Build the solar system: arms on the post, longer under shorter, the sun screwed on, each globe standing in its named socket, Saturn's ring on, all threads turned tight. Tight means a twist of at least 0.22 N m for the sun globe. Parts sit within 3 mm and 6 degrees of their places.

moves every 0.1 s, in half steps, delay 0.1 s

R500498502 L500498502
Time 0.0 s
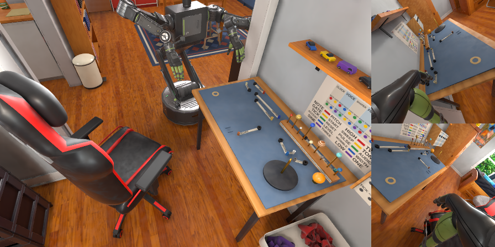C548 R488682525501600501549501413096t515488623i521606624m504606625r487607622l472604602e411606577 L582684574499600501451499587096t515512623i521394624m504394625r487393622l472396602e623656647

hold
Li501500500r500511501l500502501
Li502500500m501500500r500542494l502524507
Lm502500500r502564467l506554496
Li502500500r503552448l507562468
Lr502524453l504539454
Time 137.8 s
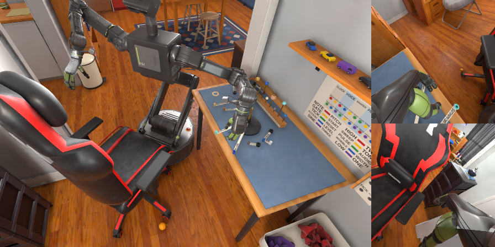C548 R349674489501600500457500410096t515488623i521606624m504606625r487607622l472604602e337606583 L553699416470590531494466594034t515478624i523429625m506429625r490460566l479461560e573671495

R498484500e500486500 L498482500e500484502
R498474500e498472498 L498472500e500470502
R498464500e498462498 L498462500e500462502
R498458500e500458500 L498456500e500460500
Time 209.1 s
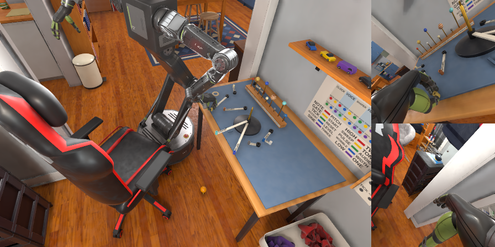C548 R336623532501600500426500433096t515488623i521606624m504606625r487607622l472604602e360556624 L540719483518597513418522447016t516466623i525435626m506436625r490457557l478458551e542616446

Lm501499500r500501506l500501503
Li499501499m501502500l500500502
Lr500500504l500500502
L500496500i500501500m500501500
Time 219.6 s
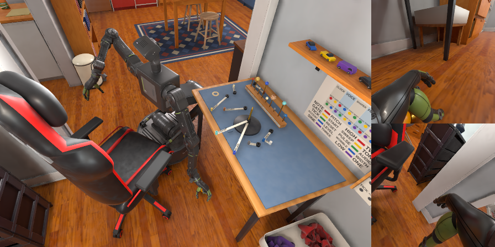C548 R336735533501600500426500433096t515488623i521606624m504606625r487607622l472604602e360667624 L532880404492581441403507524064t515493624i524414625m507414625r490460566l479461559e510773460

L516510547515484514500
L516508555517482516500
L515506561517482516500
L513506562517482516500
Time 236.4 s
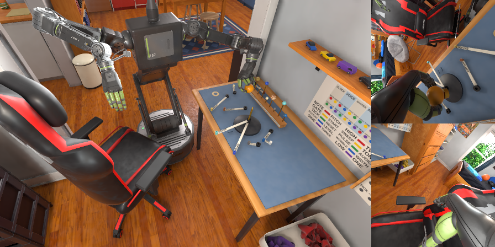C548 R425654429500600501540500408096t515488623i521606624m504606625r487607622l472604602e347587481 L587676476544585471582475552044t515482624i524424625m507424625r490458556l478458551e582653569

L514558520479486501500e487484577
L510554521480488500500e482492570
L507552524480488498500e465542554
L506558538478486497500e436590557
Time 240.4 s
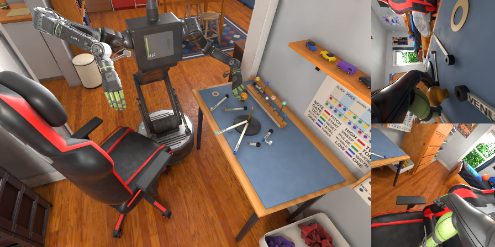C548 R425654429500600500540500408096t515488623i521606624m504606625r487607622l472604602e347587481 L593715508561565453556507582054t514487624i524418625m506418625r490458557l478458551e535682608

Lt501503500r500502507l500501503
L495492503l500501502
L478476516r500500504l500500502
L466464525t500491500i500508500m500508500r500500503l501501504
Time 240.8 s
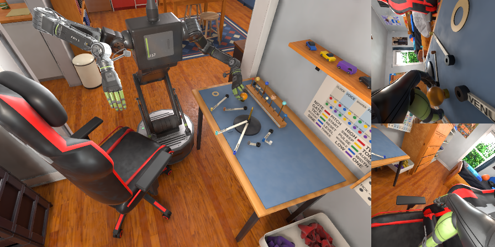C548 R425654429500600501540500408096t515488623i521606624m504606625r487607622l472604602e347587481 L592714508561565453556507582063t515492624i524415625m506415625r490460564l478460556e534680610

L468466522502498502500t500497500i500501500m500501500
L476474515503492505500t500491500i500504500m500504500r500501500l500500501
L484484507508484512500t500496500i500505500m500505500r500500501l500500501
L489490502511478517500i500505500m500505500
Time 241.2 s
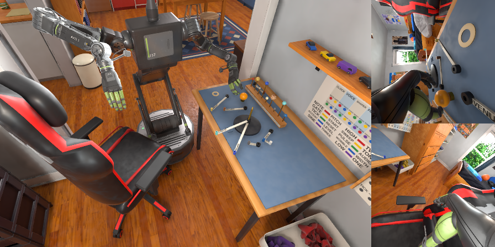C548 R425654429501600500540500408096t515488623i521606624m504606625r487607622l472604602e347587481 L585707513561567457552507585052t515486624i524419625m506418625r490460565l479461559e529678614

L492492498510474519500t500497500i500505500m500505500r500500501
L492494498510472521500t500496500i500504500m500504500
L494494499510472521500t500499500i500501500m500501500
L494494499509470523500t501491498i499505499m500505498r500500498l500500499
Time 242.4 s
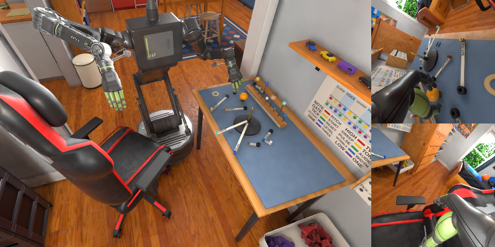C548 R425654429500600500540500408096t515488623i521606624m504606625r487607622l472604602e347587481 L580705515531595500489503599038t515480624i523427625m506427625r490460566l479461560e532691598

L496498501497472522500
L496500501497472522500
L494500501495472521500
L493500503493472521500
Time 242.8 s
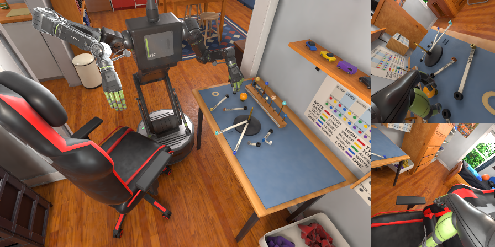C548 R425654429501600500540500408096t515488623i521606624m504606625r487607622l472604602e347587482 L578706516514599503467502594038t515480624i523427625m506427625r490460566l479461560e531694593

L493502505491472521500
L491504504492474519500
L489504502492476517500
L487508503493480513500
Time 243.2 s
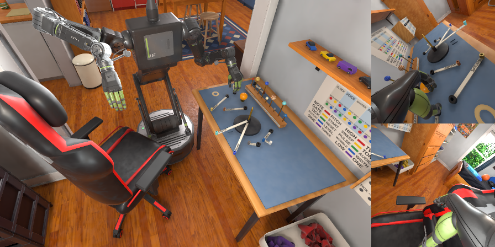C548 R425654429501600500540500408096t515488623i521606624m504606625r487607622l472604602e347587482 L575706517499600498448501585038t515480624i523427625m506427625r490460566l479461560e527697590

L478518505496490507500
L474532506
L485546503
L496546499
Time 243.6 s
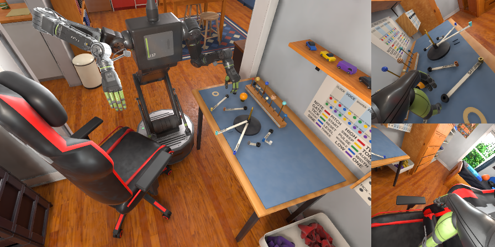C548 R425654429501600501540500408096t515488623i521606624m504606625r487607622l472604602e347587482 L570712518494600496442500582038t515480624i523427625m506427625r490460566l479461560e518698591

L500528498
hold
hold
hold
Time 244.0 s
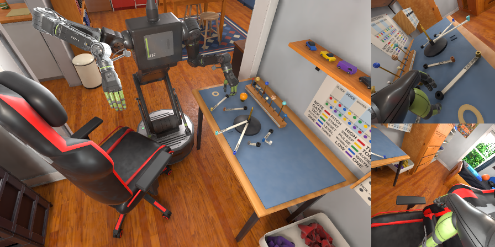C548 R425654429501600501540500408096t515488623i521606624m504606625r487607622l472604602e347587482 L570717518494600496442500582038t515480624i523427625m506427625r490460566l479461560e516698592

L500498500
L500502498t500498500
L495510495500502500500t501492499i500503500m500504499r500500499l500500499
L494518492500504500500t500499500i500501500m500501500r499500500l501500500
L495522495t501491499i500504500m500505499r500500499l500500499
L498518498t500501500i500500501m500500501r500500501l501500500e496494507
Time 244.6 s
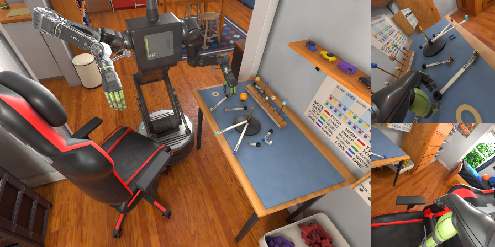C548 R425654429501600501540500408096t515488623i521606624m504606625r487607622l472604602e347587482 L569719517494600496444500583032t515476624i523429625m506429625r490460566l479461559e514698592

Lt501492498i500504499m500504499r500500499l500500499
Lt499504500i500501500m500500501r500500501l500500501
Lt499501501i500503500m500502500
Lt499500501i500503500m500504500
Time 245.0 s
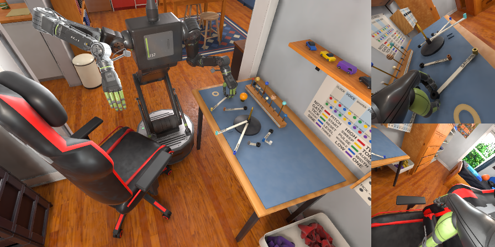C548 R425654429501600500540500408096t515488623i521606624m504606625r487607622l472604602e347587481 L569721517494600496444500583027t515472623i523431625m506431625r490460566l479461559e514698593

Li500504500m500505500
Lt500495500i500505500m500505500
Lt500496500m500504500
Lt500496500i500504500m500505500
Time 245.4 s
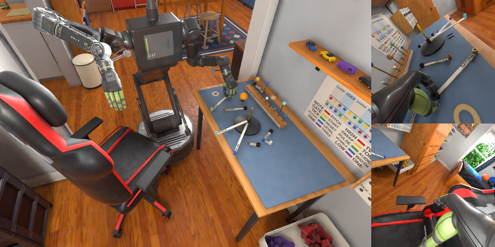C548 R425654429501600501540500408096t515488623i521606624m504606625r487607622l472604602e347587481 L569721517494600496444500583020t515471624i524436625m506436625r490460567l479461560e514698593

Lt500501500i500505500m501500500
Lt500499500i500501500m500501500
Lt501489497i499504499m500505498r500500498l500500498
Lt502480494i499506497m499509496r500500497l501500497
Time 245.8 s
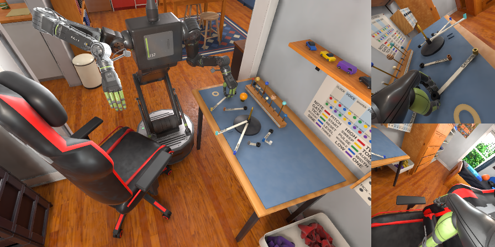C548 R425654429501600501540500408096t515488623i521606624m504606625r487607622l472604602e347587481 L569721517494600496444500583019t515472625i524438626m506437626r490460567l479461560e514698593

Lt502482495m500508497
L502480498i499508498m500508497r500500497l501499497
L502452498i499508498r500500497
L505438489t501484495m499509497l501500498
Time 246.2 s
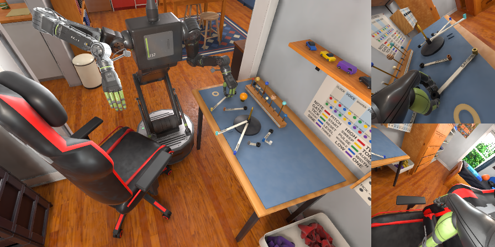C548 R425654429501600501540500408096t515488623i521606624m504606625r487607622l472604602e347587481 L569718517494600496444500583016t515469624i524438625m507437625r490460563l479460556e517698593

L512440474500498500500t501483494m499509496r500500497l500500498
L519438453i498509497l500500498
L527434434502496500500t501482494m500509496r500500497l500500498
L531434425502496498500r500499497l500499498
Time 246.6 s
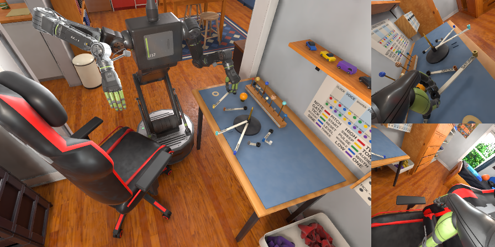C548 R425654429501600500540500408096t515488623i521606624m504606625r487607622l472604602e347587481 L571704509495600496443500582016t515468624i524438625m506438625r490460560l479460554e533698582

L532434421l500499498
L533436419500496500500t501481494m499510496
L533440419i498510497r499499499l500499499e571472403
L531442419500496498500t501480493e559466403
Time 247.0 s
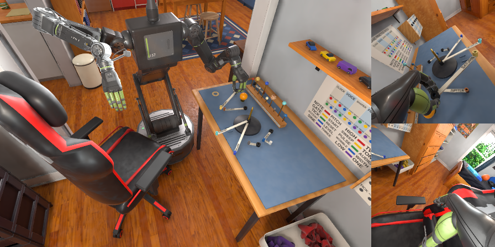C548 R425654429500600500540500408096t515488623i521606624m504606625r487607622l472604602e347587481 L579690491495600497440500580016t515468624i524438625m506438625r490459557l479459552e552693561

L531444417500496498500i498510496r500499499l500499499
L533446415t502479493i498511496m500511496r500498499
L536450414498496500500t502478492m500511495
L536456412498496498500
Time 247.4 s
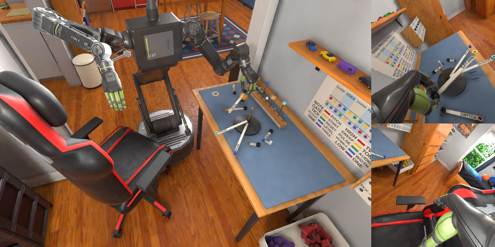C548 R425654429500600501540500408096t515488623i521606624m504606625r487607622l472604602e347587481 L586679473496600498439499579015t515468624i523439625m505438625r490458556l478458551e562683541

L534466413498496498500
L527484424
L521506445498498498500
L513526468498498498500
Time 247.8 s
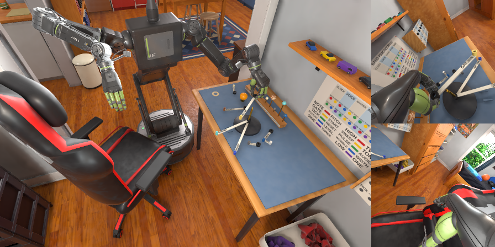C548 R425654429500600501540500408096t515488623i521606624m504606625r487607622l472604602e347587481 L592674455497600499436499577015t515468624i523439625m505438625r490457556l478458551e564675528

L505540487
L498534498
L500514502
hold
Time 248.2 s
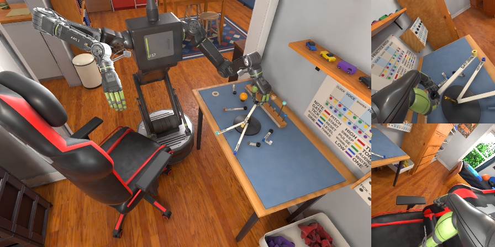C548 R425654429500600501540500408096t515488623i521606624m504606625r487607622l472604602e347587481 L593681452497600498436500577015t515468624i523439625m505438625r490457556l478458551e562678529

L500498502
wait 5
L498498502
L496500501498500502500
L492504500495500503500
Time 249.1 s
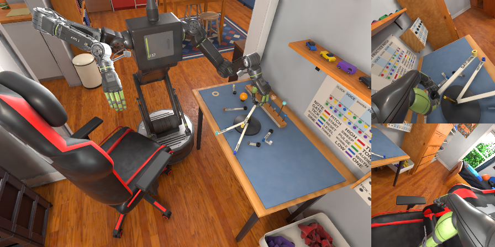C548 R425654429500600501540500408096t515488623i521606624m504606625r487607622l472604602e347587481 L593681452497600497436500577015t515468624i523439625m505438625r490457556l478458551e562678529

L492504500493500503500
L492504500493500503500
L492504500493500503500
L492504500493500503500
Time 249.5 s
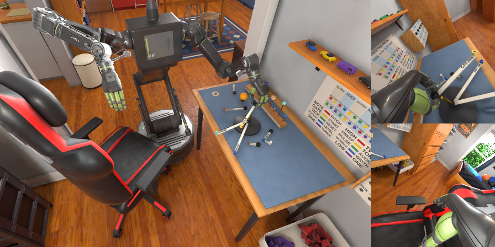C548 R425654429500600501540500408096t515488623i521606624m504606625r487607622l472604602e347587481 L591682451495600493436503577015t515468624i523439625m505438625r490457556l478458551e560681531

L492504500495500503500
L492504500495500503500
L494506501495500503500
L498508502
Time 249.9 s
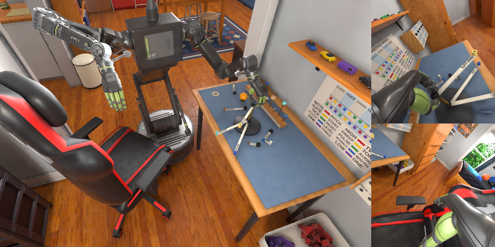C548 R425654429500600501540500408096t515488623i521606624m504606625r487607622l472604602e347587481 L590684451493599489436504576015t515468624i523439625m505438625r490457556l478458551e559683532

L500508502
L500508502
hold
hold
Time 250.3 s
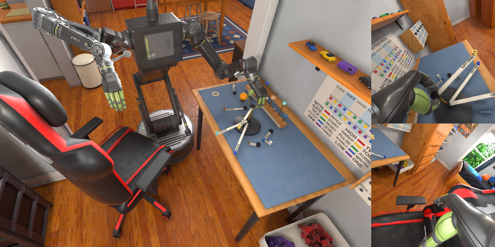C548 R425654429500600501540500408096t515488623i521606624m504606625r487607622l472604602e347587481 L589686451493599489436504576015t515468624i523439625m505438625r490457556l478458551e558684532

hold
L500510500
L500524502498500502500
L502536502494500507500
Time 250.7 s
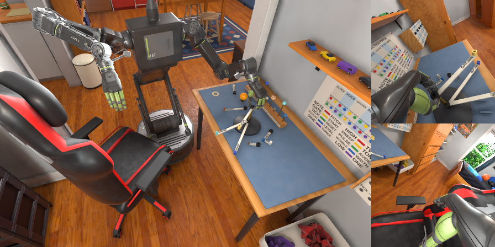C548 R425654429500600501540500408096t515488623i521606624m504606625r487607622l472604602e347587481 L589688451492599488436504576015t515468624i523439625m505438625r490457556l478458551e557685534

L503542505489500512500
L503552505484502517500t501478492
L503558505483502519500
L502556502490500510500
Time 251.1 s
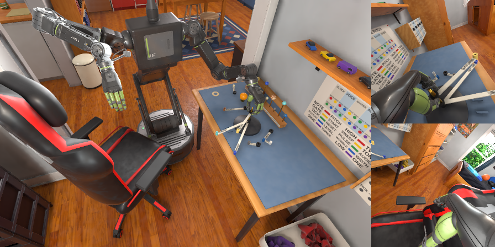C548 R425654429500600501540500408096t515488623i521606624m504606625r487607622l472604602e347587481 L590700451480596479436504577015t514468624i523438625m505438625r490457556l478458551e553690539

L500550502
L500538502
L500522502
L500512502
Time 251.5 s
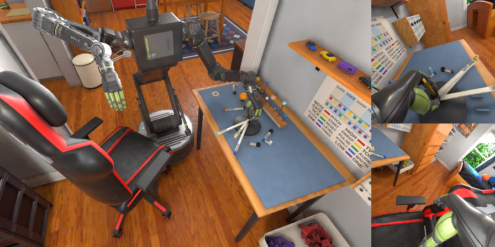C548 R425654429500600501540500408096t515488623i521606624m504606625r487607622l472604602e347587481 L590708451480595477436505576015t514468624i523438625m505438625r490457556l478458551e550693541

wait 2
L500500500t501484495i499509497m500508497
Lt500494499i500503499m500503499
L500498500t500501500i500499500m500499500
L500494502t500503500i500496500m500497500
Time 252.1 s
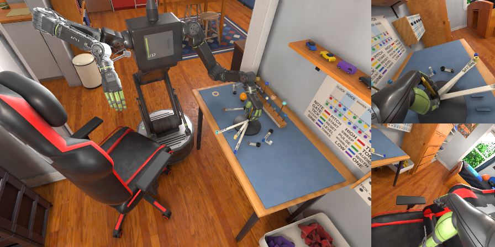C548 R425654429500600501540500408096t515488623i521606624m504606625r487607622l472604602e347587481 L590708451480595477436505576017t514469624i524438625m505437625r490457556l478458551e550693541

L503474505t500505500i499495500m500495500
L508454508t501508500i500492500m500492500r500502503l500502504
L522448519500500500500t501506500m501494500r500503504l500501503
L536454533t501505500i500495500m501496500r500501505l501502506
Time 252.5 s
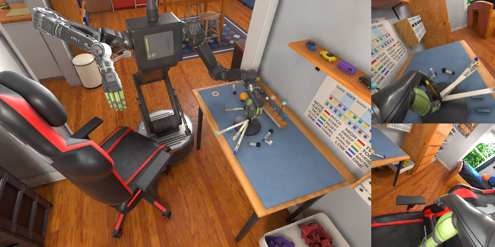C548 R425654429500600501540500408096t515488623i521606624m504606625r487607622l472604602e347587481 L591702452480595477435505576030t514475624i523431626m505430625r490458558l478459552e554690541

L539462544502502498500t500503500i500497500m501497500r500501503
L532474550505502497500l500500503
L516492567510504492500r500500502l500500502
L498510584513506489500r500500502l500500502
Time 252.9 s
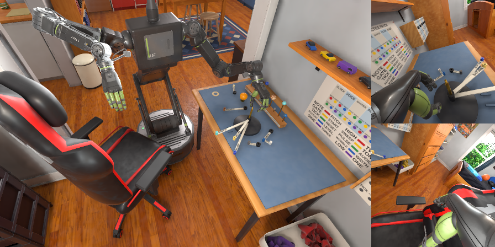C548 R425654429500600501540500408096t515488623i521606624m504606625r487607622l472604602e347587481 L599695462482596480436504577038t515479624i524427626m507427625r490460562l478460557e559688548

L483530593515506487500r500500502l501501502e483520576
L474544586515508487500r500500502
L476556570515508489500r500500502
L483562549512506490500r500500502
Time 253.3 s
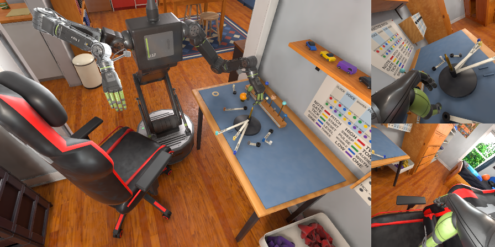C548 R425654429500600501540500408096t515488623i521606624m504606625r487607622l472604602e347587482 L596703482491599491441502581038t515479624i524427626m507426625r490460564l479461559e554692565

L488564526
L496556507502500498500
L500534500
hold
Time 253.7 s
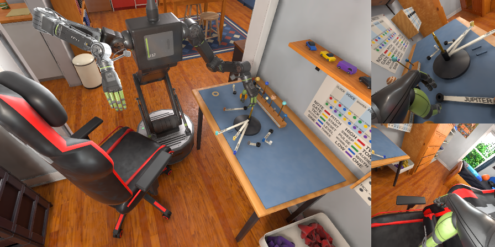C548 R425654429500600501540500408096t515488623i521606624m504606625r487607622l472604602e347587482 L594716487494600496442500582038t515479624i524427626m507426625r490460566l479461559e548695570

hold
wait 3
L500498498
hold
hold
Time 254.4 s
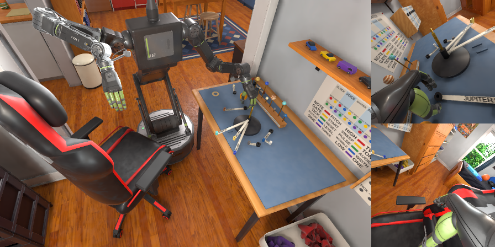C548 R425654429500600501540500408096t515488623i521606624m504606625r487607622l472604602e347587482 L594716487494600496442500582038t515479624i524427626m507426625r490460566l479461559e548695569

L500500500
hold
L500502500t500497500i500503500m500504500
L498518500t501495500m500502500
L496532499t500497500i500503500m500503500
L496522499500498500500t501494499i500503499m500502499
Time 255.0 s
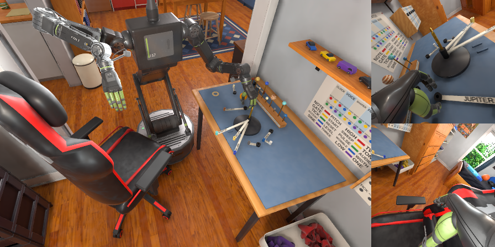C548 R425654429500600501540500408096t515488623i521606624m504606625r487607622l472604602e347587482 L594719486494600496442500582032t515476624i524429626m507429625r490460566l479461559e547695570

L500506500t500501500i500501500m500501500
hold
Lt500497501i500504501m500504501
Lt500496500i500505500
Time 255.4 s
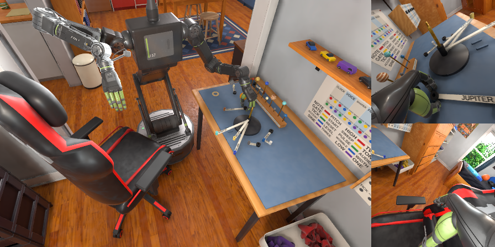C548 R425654429500600501540500408096t515488623i521606624m504606625r487607622l472604602e347587482 L594721486494600496442500581030t515475624i524431626m507431625r490460566l479461559e546696570

Lt500495500i500506500m500505500
Lt500495500i500507500m500505500
Li500506500m500505500
Lt500501500i500507500m500501500
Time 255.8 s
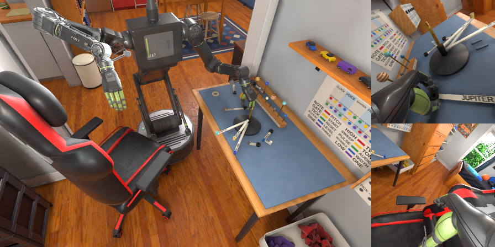C548 R425654429500600501540500408096t515488623i521606624m504606625r487607622l472604602e347587482 L594721486494600496442500581019t515470625i524438626m507436626r490460566l479461559e546696570

Lt500495499i500503499m500502499
Lt501488496i499504497m499505497r500500498l500499498
Lt501482494i499505497m499507497r500500497l501500497
Lt501487496i499504498m500505498
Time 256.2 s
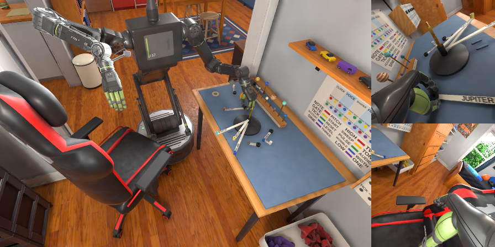C548 R425654429500600501540500408096t515488623i521606624m504606625r487607622l472604602e347587482 L594721486494600496442500581016t515469624i524440625m506437625r490460564l479461558e546696570

L498494500t501488497i499506499m500506498r500500497l501500497
L498472500m500507498r500500497
L500446498500502500500l500500498
L502426492500506498500t501487496i498507498r500500497l500500498
